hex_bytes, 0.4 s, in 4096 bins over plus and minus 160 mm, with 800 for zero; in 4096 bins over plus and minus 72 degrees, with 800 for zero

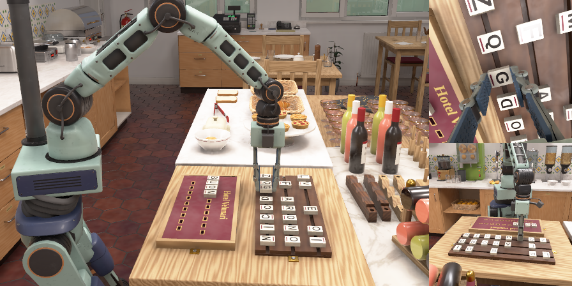R 145 586 1330, 0 100 -1, 100 0 -8, 35. Base. Camera 629, 0 33 95, 100 1 0

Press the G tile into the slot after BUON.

7776B46AA800800800CFF800800800
